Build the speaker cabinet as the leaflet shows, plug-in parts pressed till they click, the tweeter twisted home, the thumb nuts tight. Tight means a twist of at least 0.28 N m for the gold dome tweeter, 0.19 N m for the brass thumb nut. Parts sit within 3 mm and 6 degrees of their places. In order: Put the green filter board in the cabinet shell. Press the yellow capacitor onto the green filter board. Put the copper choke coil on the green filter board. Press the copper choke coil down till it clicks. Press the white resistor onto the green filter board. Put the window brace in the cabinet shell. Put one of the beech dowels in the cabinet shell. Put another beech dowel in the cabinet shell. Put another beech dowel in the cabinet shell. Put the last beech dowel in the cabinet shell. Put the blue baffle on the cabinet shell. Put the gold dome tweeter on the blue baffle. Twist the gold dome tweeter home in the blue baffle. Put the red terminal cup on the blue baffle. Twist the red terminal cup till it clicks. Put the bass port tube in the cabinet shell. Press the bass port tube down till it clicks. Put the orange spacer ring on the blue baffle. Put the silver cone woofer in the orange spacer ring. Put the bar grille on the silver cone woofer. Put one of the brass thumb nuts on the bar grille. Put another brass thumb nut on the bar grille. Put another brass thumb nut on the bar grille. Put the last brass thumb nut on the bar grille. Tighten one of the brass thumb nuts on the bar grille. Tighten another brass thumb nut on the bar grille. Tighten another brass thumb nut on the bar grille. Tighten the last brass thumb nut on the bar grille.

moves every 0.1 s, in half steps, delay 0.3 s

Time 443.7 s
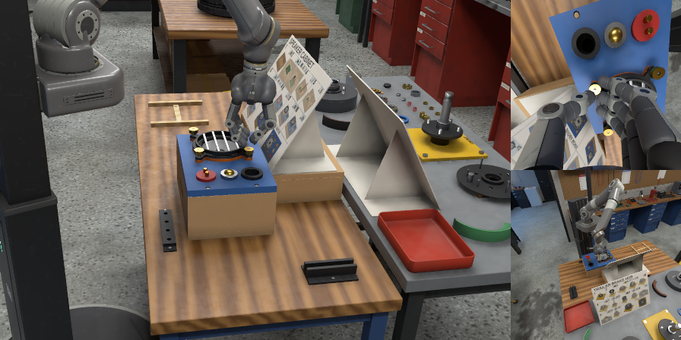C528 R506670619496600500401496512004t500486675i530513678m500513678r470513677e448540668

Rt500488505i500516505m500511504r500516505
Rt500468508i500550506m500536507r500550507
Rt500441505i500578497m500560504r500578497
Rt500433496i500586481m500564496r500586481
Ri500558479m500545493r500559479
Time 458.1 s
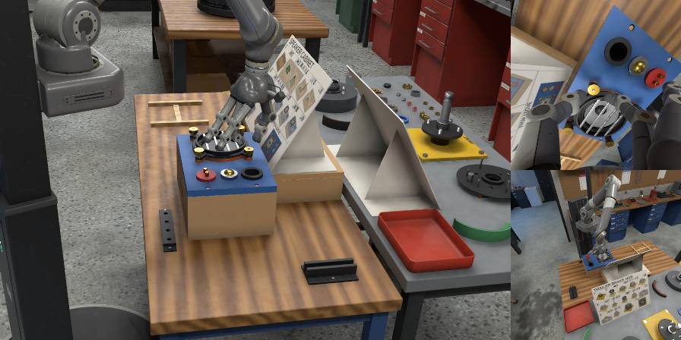C528 R505670619493600495423492437031t500472675i530618662m500526678r470611668e449533660

R497498505500488500500t500511501m500488500
R493494512500472500500m500489500
R488490522500448500500t500505498m500492497
R482486531500426500500t500518492i500500499m500473487r500500499
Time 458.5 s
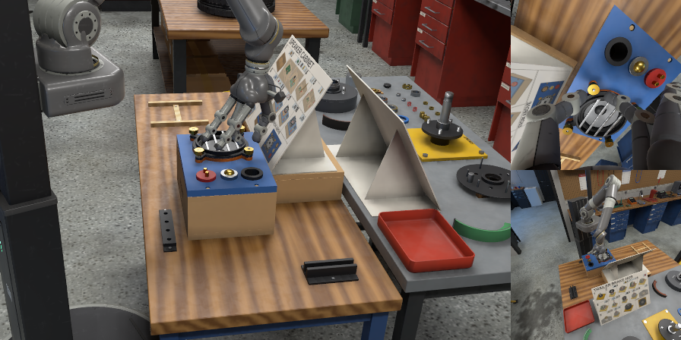C528 R505670619493600495424491435027t500473676i530620661m500524678r470620661e449533660

R479486536500410500500t500506498i500503497m500492497r500503497
R478488538502404499500t500516494i500500499m500480491r500500499
R476490539502404499500t500518492i500496503m500477488r500496503
R478490538500404500500t500497502i500506495m500509504r500505495
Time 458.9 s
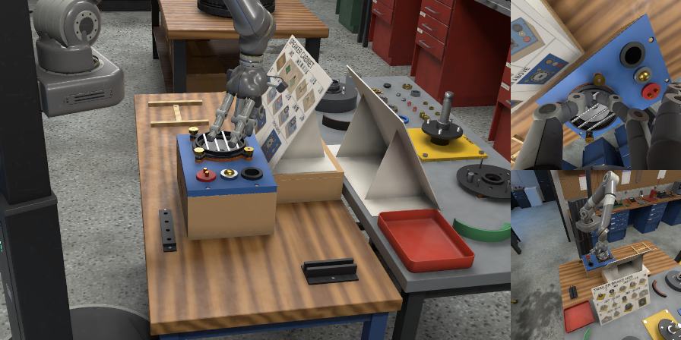C528 R502668624496600492461491408000t500486673i530620661m500505673r470620661e444528657

R479490540500402500500t500495502r500508493
R478490538502402499500t500495502i500511491m500510504r500512490
R478490538502404501500i500505496
R478490536501404502500t500499501m500502501r500505496
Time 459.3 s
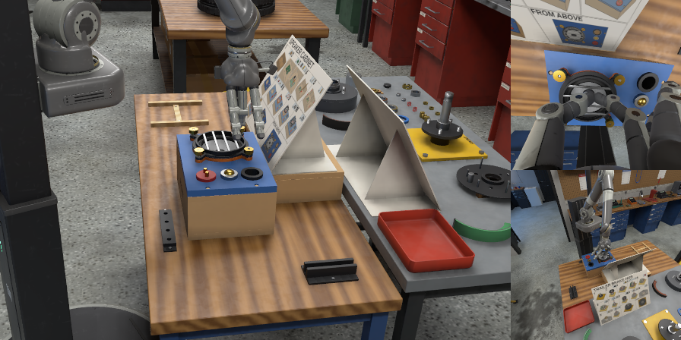C528 R498666633503600492535492407000t500486674i530617663m500507675r470616665e437519649

R478492538501404502500
R478494538501404502500i500501499
R478496538501402502500t500501500m500499500
R480498537501402502500
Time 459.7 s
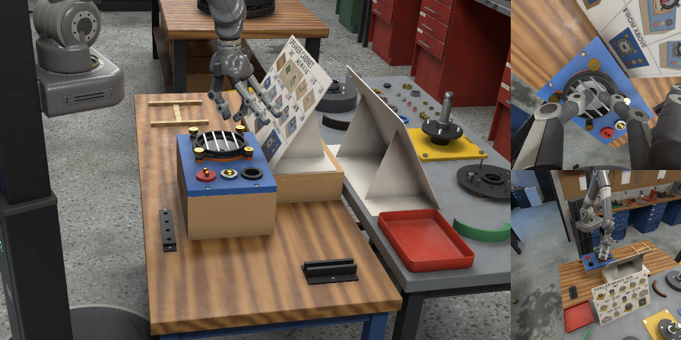C528 R493664642507600496590493456009t500483676i530624658m500515678r470625657e434513640

R478502538501404502500
R478502538501404502500
R480502537501404502500
R480502537501402502500
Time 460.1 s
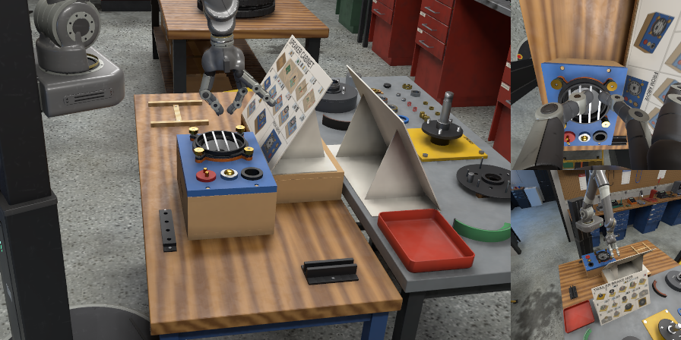C528 R488663650506600501595494530008t500483676i530623658m500514678r470625657e434510634

R480502537500402500500
R480502537500404500500
R478504538501404502500
R481504539501404502500
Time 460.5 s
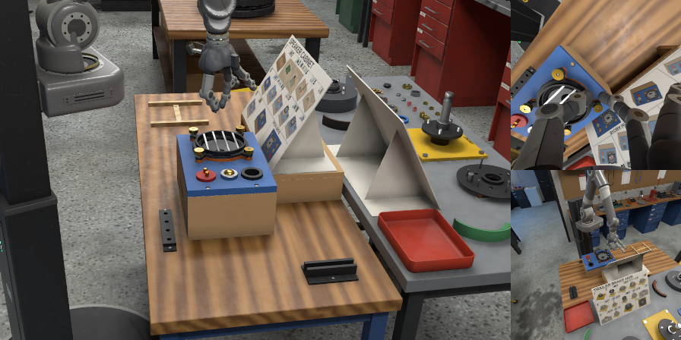C528 R483664659503600504548495587007t500483676i530623658m500514678r470625657e436510630

R481504539500402500500
R478502538500402500500
R479502540500404500500
R479504540500404500500
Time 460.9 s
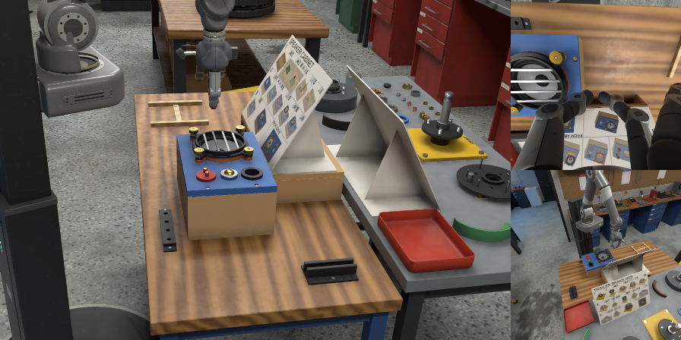C528 R478664668499600505475495597007t500484676i530623658m500514678r470625657e440511628

R481502539500404500500
R480502537500406500500
R482502531500420500500
R485502526500436500500
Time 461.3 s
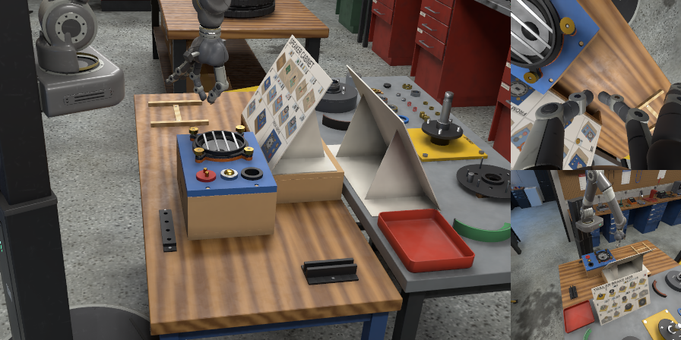C528 R474665677496600502415495553007t500484676i530623658m500514678r470625657e445514628

R491502517500456500500
R495500510500474500500
R497500505500488500500
hold
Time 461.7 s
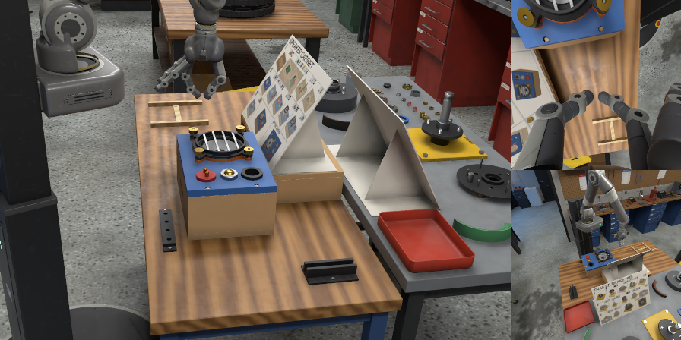C528 R470665683496600499400496498007t500484676i530623658m500514678r470625657e449517629

hold
R500500500
B499500499
B494500490
B485500474
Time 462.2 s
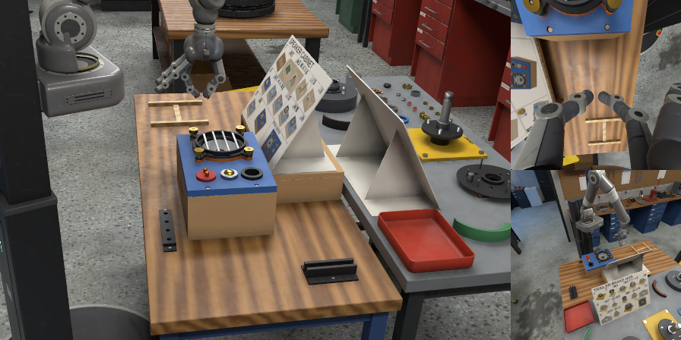C528 R469666684496600499401496490007t500484676i530623658m500514678r470625657e449517630

R499498496 B475501457
R498498494502500499500 B467502444
B464502438
B464502439
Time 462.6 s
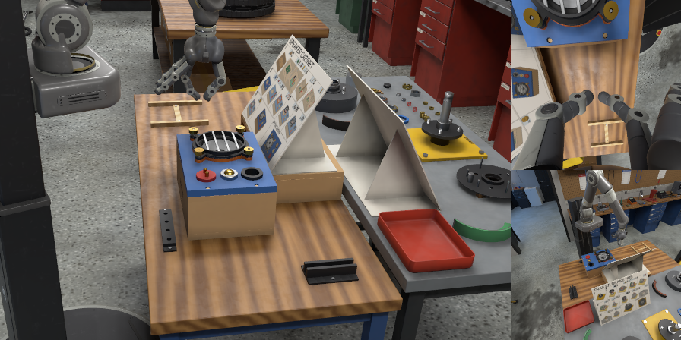C528 R470666678495600499400495495007t500484676i530623658m500514678r470625657e448517626

R501500502 B468502446
B475501458
B485501475
hold
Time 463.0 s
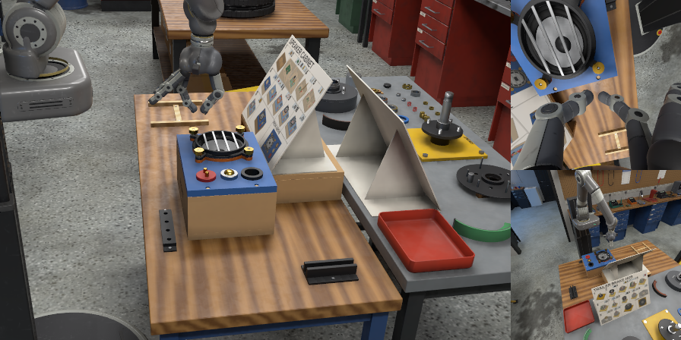C528 R470666653496600501401496514007t500484676i530623658m500514678r470625657e439517607

R501502504
hold
hold
hold
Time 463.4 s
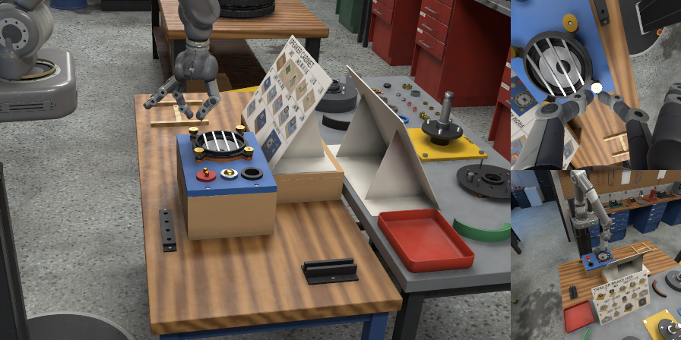C528 R468665644496600501402496521007t500484676i530623658m500514678r470625657e433517598

hold
R498514501
R496530499
R496540499
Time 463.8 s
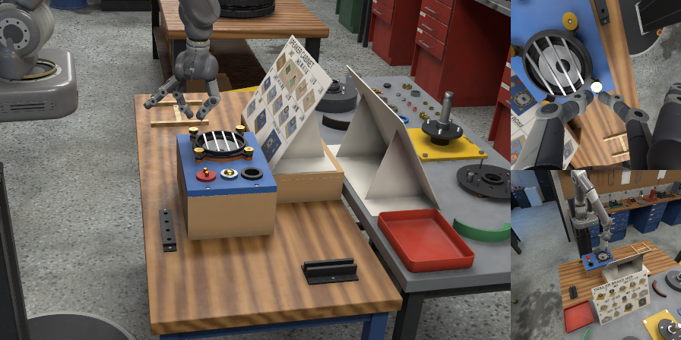C528 R468666645496600501402496520007t500484676i530623658m500514678r470625657e433517599

R496540499500506500500
R498524499500548500500
R499510498500592500500
R502508499500614500500
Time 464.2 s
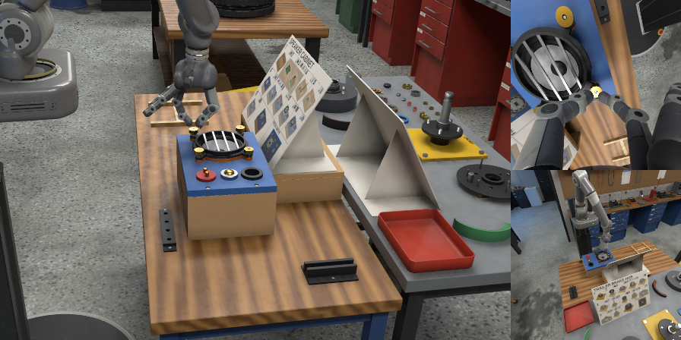C528 R467673645496600501402496521007t500484676i530623658m500514678r470625657e437520601

R501508498500618500500t500504499i500501499m500497500r500499501
R501508498499616498500t500505498i500499501m500496499r500496504
R499508498498616501500i500497502r500495505
R499508498498616501500i500497503
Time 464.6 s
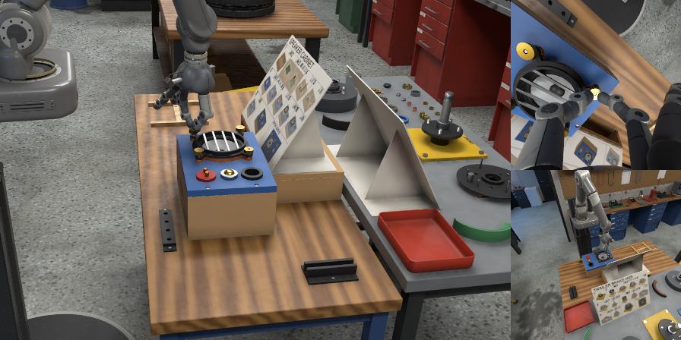C528 R467674645497600504438495578006t500484676i530623658m500513677r470625657e435519605

R499508498498618501500i500497502m500495499r500496503
R499508496500618500500t500503499i500494504m500494498r500497502
R499508496500616500500i500494504m500493498r500496503
R499506498498616501500t500504499i500493505m500493498r500494504e470504559
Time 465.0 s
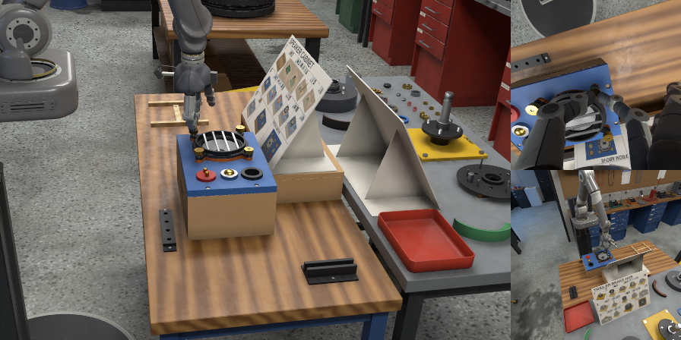C528 R467674645501600504522496597002t500487674i530620661m500512676r470620661e429517613

R498506501498616501500i500494504m500493498r500493505
R499506502500616500500t500504499i500493504m500493498r500493505
R499506502500616500500t500505498i500492505m500492497r500492505
R499506502498616501500i500493504r500492505
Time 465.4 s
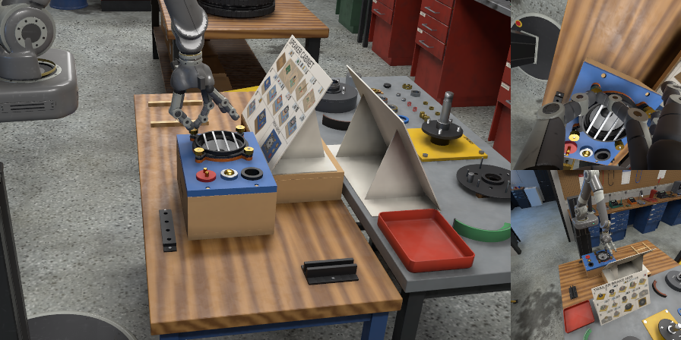C528 R467674644504600502590496544000t500489674i530613666m500509675r470614665e423517623

R501506502498616501500t500502499i500493504m500496499r500492504
R501506502500616500500t500501500i500493504m500499500r500492504
R500506500500616500500t500499501m500501501
R500506500500616500500i500500501m500502501r500499500
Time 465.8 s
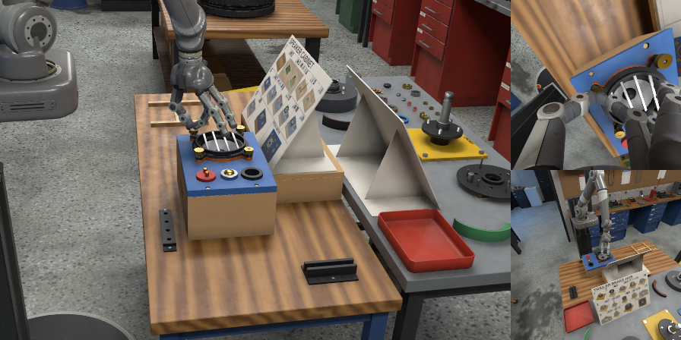C528 R467674644503600498591496458000t500489674i530604671m500508675r470605671e416519635

R501508502498616501500t500498501i500504498r500504498e470534561
R502508499498616501500i500507496m500504502r500508496e471540563
R502508499498616501500t500497501i500508495r500509495
R502508499498618501500t500498501i500508495m500503502r500508495
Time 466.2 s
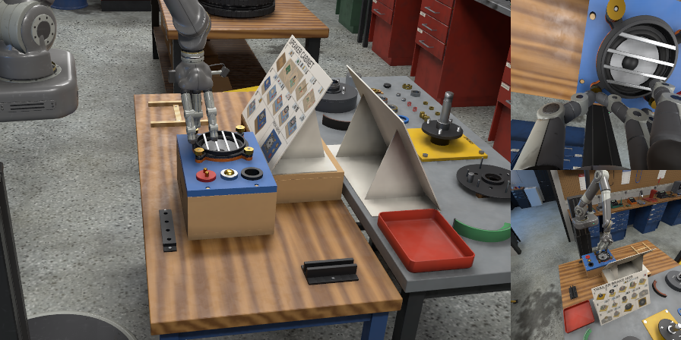C528 R467674645501600496524496403000t500488674i530601674m500508675r470600674e410523646

R501508498498618501500t500499501i500504497m500501501r500504498
R501508498500616500500t500501500i500499501m500499500r500499501
R501506498500606500500i500494504r500494504
R501498498498560501500i500493504
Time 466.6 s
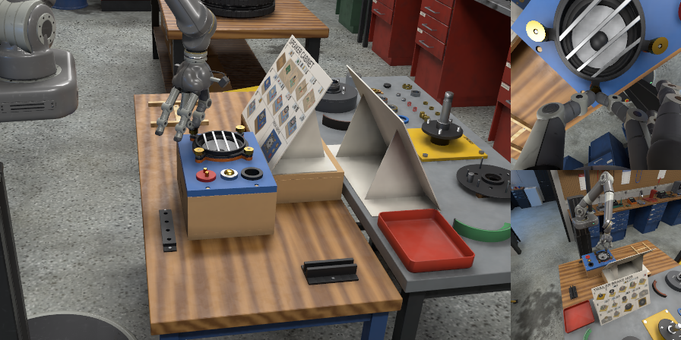C528 R467674645497600497440495420000t500488674i530609669m500509675r470609668e404531658

R499490498498506501500m500500501
R500490500500448500500t500496502i500516489m500505503r500516489
R499494498500404500500i500517489r500519486
R498498501500388500500i500516489r500517487
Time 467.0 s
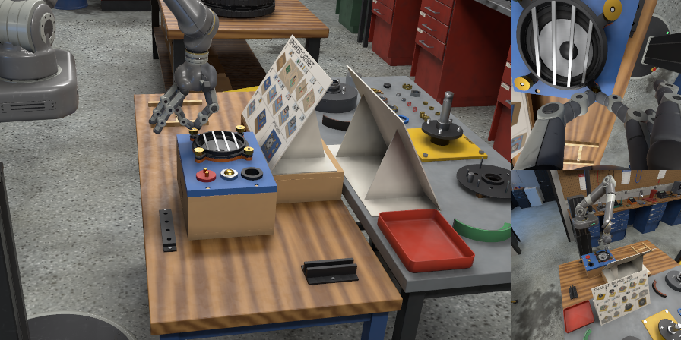C528 R467673645496600498406495467000t500488674i530604672m500509676r470605671e400538665

R498500501500386500500i500509492
R498500501500386500500t500499500m500501500
R500500500500386500500
R500500500500388500500
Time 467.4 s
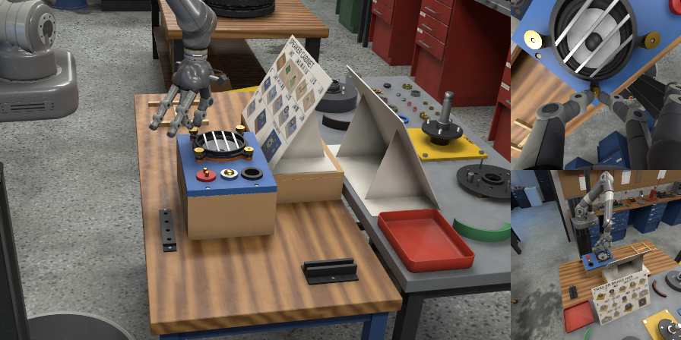C528 R467672645498600496450495414006t500484676i530620661m500513678r470623659e402531658

R498500501500388500500
R498500499502386499500
R499498498502386499500
R499498498500388500500
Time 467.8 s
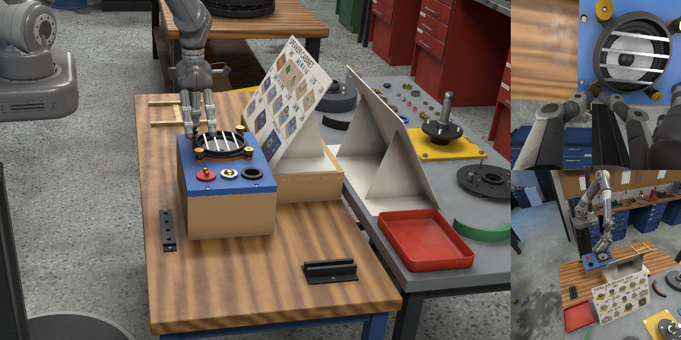C528 R467672645502600495535495407007t500484676i530624657m500514678r470624657e408524648

R500500500500388500500
R500500500500388500500
R501500498500386500500
R499500498501388502500
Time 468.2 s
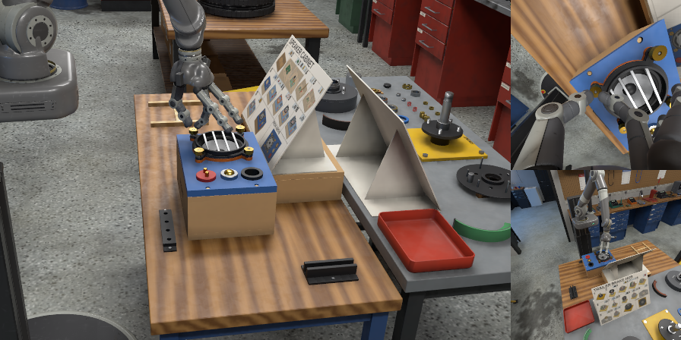C528 R467672645505600498595495468007t500484676i530624657m500514678r470624657e414518636

R499500498501388502500
R501500498500388500500
R501500498500388500500
R502500499500386500500
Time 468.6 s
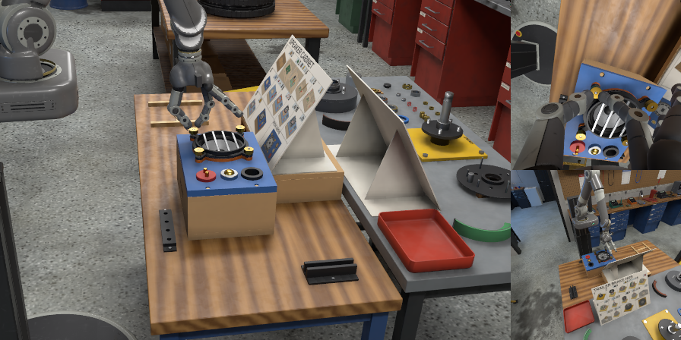C528 R467672645504600502585496553007t500484676i530624657m500514678r470624657e421516625

R502500499500386500500
R502500499500388500500
R500500500501388502500e524508468
R500500500501386502500
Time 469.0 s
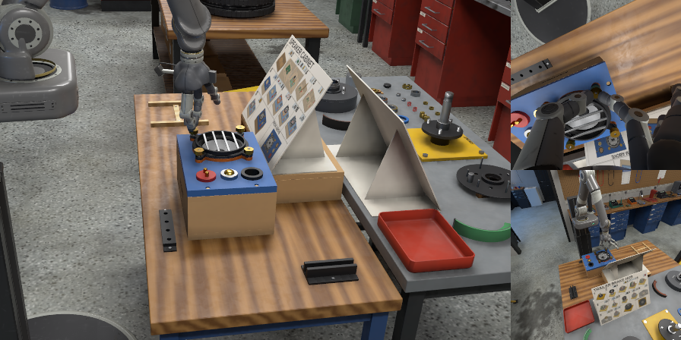C528 R467672644501600504512496599007t500484676i530624657m500514678r470624657e427516615

R500500500500388500500
R502500501500388500500
R501500502500394500500
R500502500500436500500
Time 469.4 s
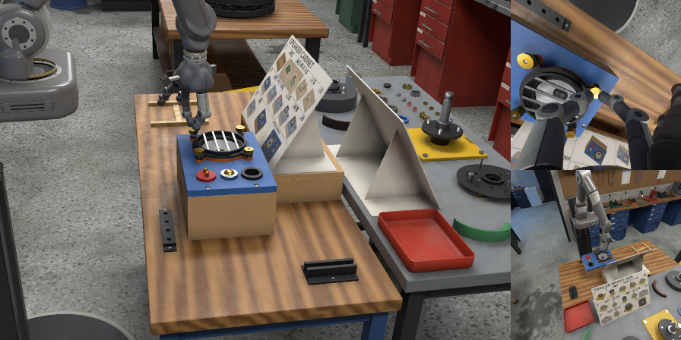C528 R467672644497600503432496573007t500484676i530624657m500514678r470624657e432518607

R500500500500480500500
R500500500
hold
hold
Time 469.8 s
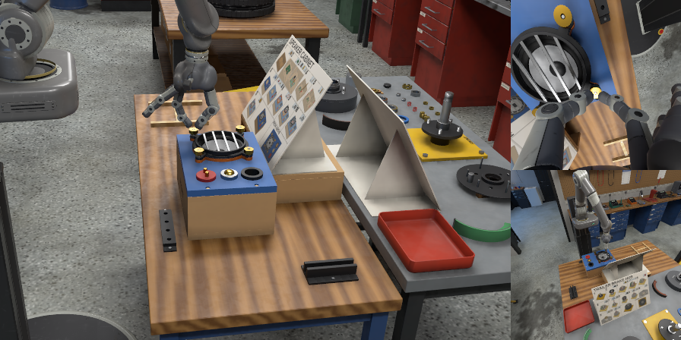C528 R467672644496600501402495519007t500484676i530624657m500514678r470624657e437520602

hold
R500508500
R500516500500508500500
R500512500500548500500
R500506500500594500500
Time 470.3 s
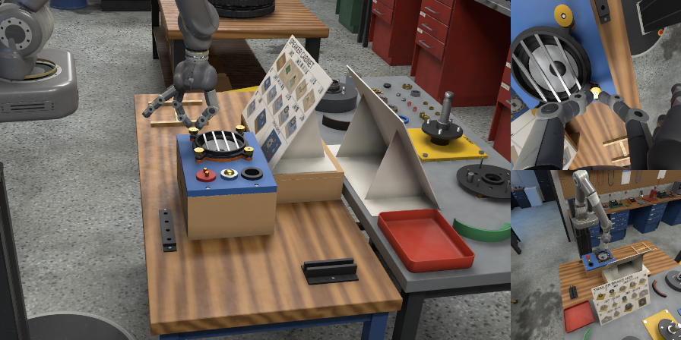C528 R467672645495600501402495520007t500484676i530624657m500514678r470624657e437520602

R500506500500614500500
R500506500500616500500
R500506500500616500500
R499506498500616500500
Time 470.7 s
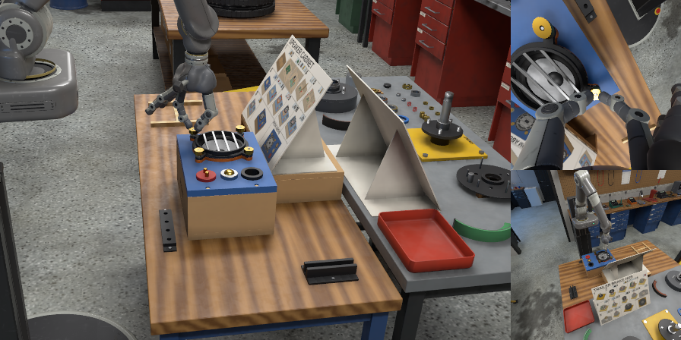C528 R467674644496600502416495554007t500484676i530624657m500514678r470624657e436520605

R500506500500616500500m500499501
R500506500498618501500t500499501e471496555
R500506500498618501500
R498508501500616500500
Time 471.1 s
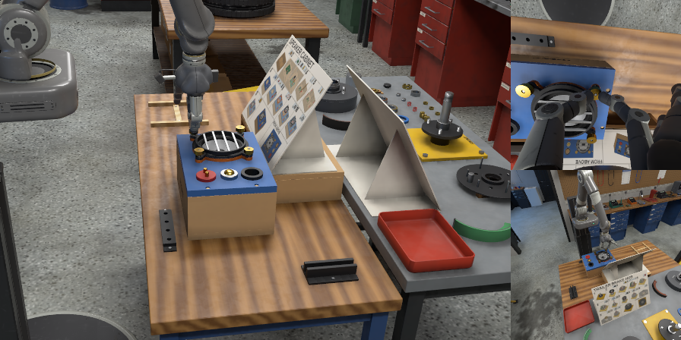C528 R467674644499600505488495599007t500484676i530624657m500515678r470624657e431518611

R498508499500616500500
R498508499498616501500
R498508499498616501500
R498508499498616501500
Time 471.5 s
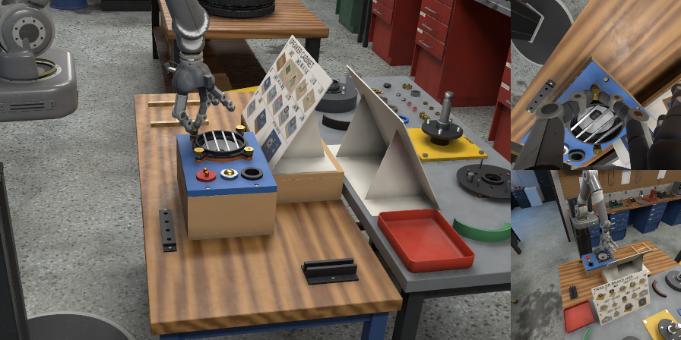C528 R467674645503600504570495571007t500484676i530624657m500514678r470624657e424517622

R498508499498618501500
R498508499498616501500
R498508499500616500500
R498508499501616502500
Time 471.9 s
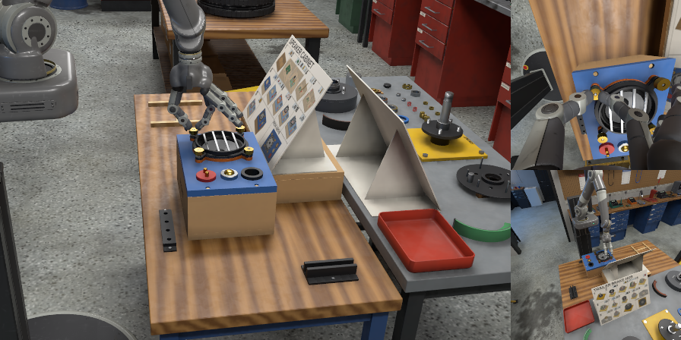C528 R467674645504600500600495501007t500484676i530624657m500514678r470624657e417518633

R498508499501616502500
R498508501498616501500e471538563
R498508501498616501500m500501500e471542563
R498508501500616500500e475542556
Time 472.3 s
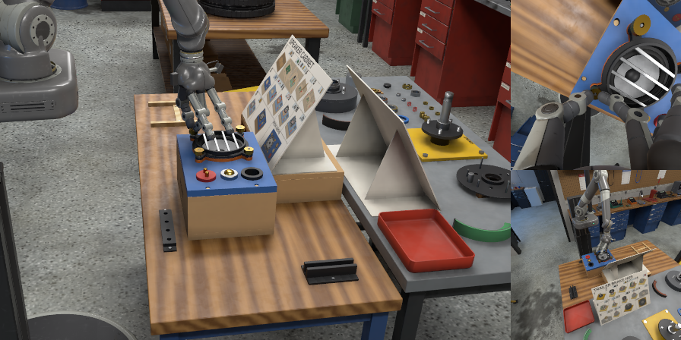C528 R467674645503600497555496416007t500484676i530624657m500514678r470624657e411522644

R498508501501618502500
R498508501501616502500
R498508501498616501500m500501501
R500506500498608501500
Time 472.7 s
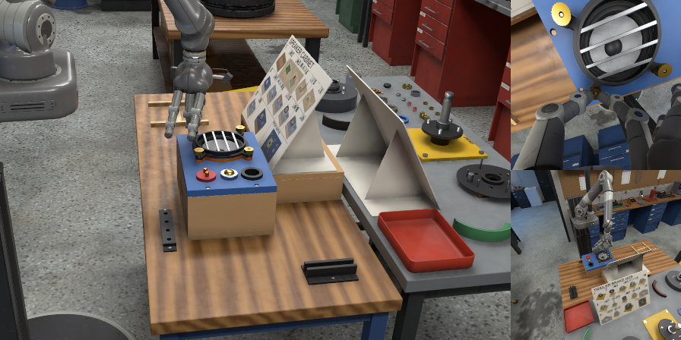C528 R467674645499600496469496405007t500484676i530624657m500514678r470624657e404530656

R500498500500560500500
R498490499500504500500t500499500
R498492499500448500500
R498496501500406500500t500500499m500499500
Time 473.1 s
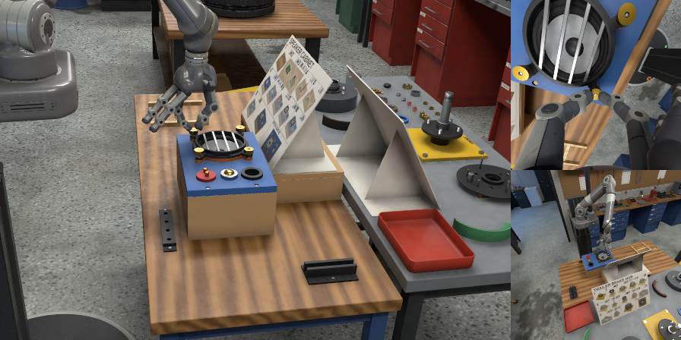C528 R467674645496600498412496453007t500484676i530624657m500514678r470624657e399539666

R501498502500388500500t500501500
R501500502500386500500
R500500500500386500500
R500498500500386500500
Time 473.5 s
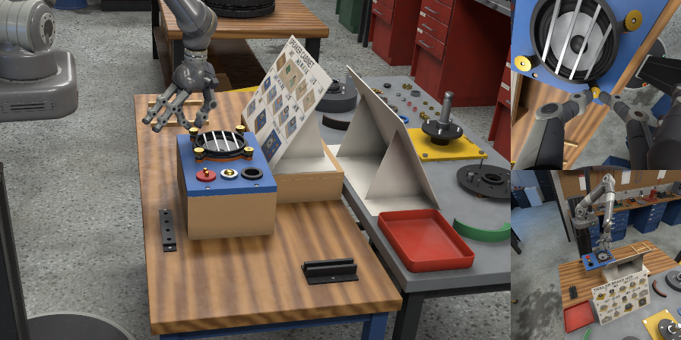C528 R467673645497600497424496435009t500483676i530624657m500515679r470624657e400534662

R498498499500388500500
R498500499500388500500
R498500499501386502500
R500500500501386502500
